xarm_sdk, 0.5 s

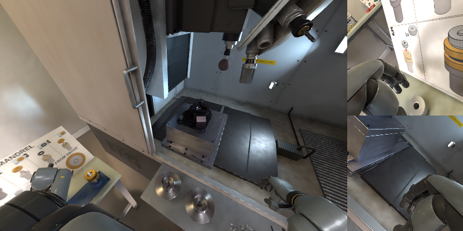R 409 -276 239, 1 -1 -100, 100 0 1, 30, tips 17 23 124, 26 70 125, 6 70 124, -15 71 121. L 60 723 55, 0 -1 -100, 84 -55 0, 54, tips 17 -11 123, 27 -82 125, 6 -82 125, -13 -40 67. Base. Head 20 40. Camera 130 29 795, 72 26 -64, 34 -94 0
right.set_servo_cartesian([409.4, -276.2, 238.9, 179.6, 0.3, 90.0])
right.set_gripper_position(268)
right.move_thumb(17.0, 23.4, 123.6)
right.move_index(25.6, 70.2, 124.5)
right.move_middle(5.6, 70.2, 124.5)
right.move_ring(-14.7, 70.7, 121.2)
left.set_servo_cartesian([60.0, 722.9, 55.1, 179.8, 0.4, 56.9])
left.set_gripper_position(481)
left.move_thumb(17.0, -11.4, 123.4)
left.move_index(26.8, -82.3, 124.8)
left.move_middle(5.6, -82.2, 124.6)
left.move_ring(-13.1, -40.3, 67.0)
base.move(0.0, 0.0, 0.0)
head.move(20.1, 40.0)

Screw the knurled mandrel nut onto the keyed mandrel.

right.set_servo_cartesian([409.6, -276.2, 238.9, 179.6, 0.3, 90.0])
right.move_thumb(17.1, 23.9, 123.7)
right.move_index(25.6, 70.5, 124.6)
right.move_middle(5.6, 69.7, 124.7)
right.move_ring(-15.1, 71.1, 121.3)
left.set_servo_cartesian([61.8, 724.4, 20.0, 179.8, 0.5, 56.9])
left.set_gripper_position(324)
left.move_thumb(17.0, -23.4, 123.4)
left.move_index(25.8, -71.3, 124.8)
left.move_middle(5.6, -71.2, 124.6)
left.move_ring(-13.1, -40.3, 67.1)
head.move(20.0, 40.0)
